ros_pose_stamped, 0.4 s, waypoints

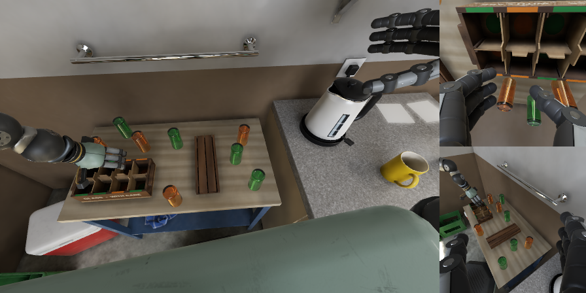R 353 -327 544, 57 69 -44, 79 -61 7, 126, tips 0 -75 145, 23 74 147, 0 74 147, -23 74 147. L 493 302 154, 31 -17 -93, 21 97 -11, 47, tips 0 33 145, 23 -31 146, 0 -31 146, -23 -31 146. Base. Camera 121 -14 708, 55 -10 -83, -19 -98 0
right_pose: {position: {x: 0.3525, y: -0.3268, z: 0.5445}, orientation: {x: -0.753, y: -0.390, z: -0.487, w: 0.209}}
right_gripper: {position: 0.1261}
right_thumb: {thumb_x: 0.0000, thumb_y: -0.0754, thumb_z: 0.1451}
right_index: {index_x: 0.0230, index_y: 0.0737, index_z: 0.1467}
right_middle: {middle_x: 0.0000, middle_y: 0.0737, middle_z: 0.1467}
right_ring: {ring_x: -0.0230, ring_y: 0.0737, ring_z: 0.1467}
left_pose: {position: {x: 0.4934, y: 0.3016, z: 0.1540}, orientation: {x: 0.093, y: 0.979, z: -0.072, w: 0.166}}
left_gripper: {position: 0.0466}
left_thumb: {thumb_x: 0.0000, thumb_y: 0.0335, thumb_z: 0.1447}
left_index: {index_x: 0.0230, index_y: -0.0313, index_z: 0.1464}
left_middle: {middle_x: 0.0000, middle_y: -0.0308, middle_z: 0.1464}
left_ring: {ring_x: -0.0230, ring_y: -0.0310, ring_z: 0.1463}
base: {forward: 0.0000, left: 0.0000, turn_left: 0.000}

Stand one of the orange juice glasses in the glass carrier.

right_pose: {position: {x: 0.3530, y: -0.3261, z: 0.5445}, orientation: {x: -0.753, y: -0.390, z: -0.487, w: 0.209}}
right_thumb: {thumb_x: 0.0000, thumb_y: -0.0753, thumb_z: 0.1451}
right_index: {index_x: 0.0230, index_y: 0.0736, index_z: 0.1468}
right_middle: {middle_x: 0.0000, middle_y: 0.0736, middle_z: 0.1468}
right_ring: {ring_x: -0.0230, ring_y: 0.0736, ring_z: 0.1468}
left_pose: {position: {x: 0.6187, y: 0.4026, z: 0.1548}, orientation: {x: 0.202, y: 0.963, z: -0.064, w: 0.166}}
left_gripper: {position: 0.0644}
left_thumb: {thumb_x: 0.0000, thumb_y: 0.0420, thumb_z: 0.1447}
left_index: {index_x: 0.0230, index_y: -0.0399, index_z: 0.1463}
left_middle: {middle_x: 0.0000, middle_y: -0.0392, middle_z: 0.1464}
left_ring: {ring_x: -0.0230, ring_y: -0.0396, ring_z: 0.1463}
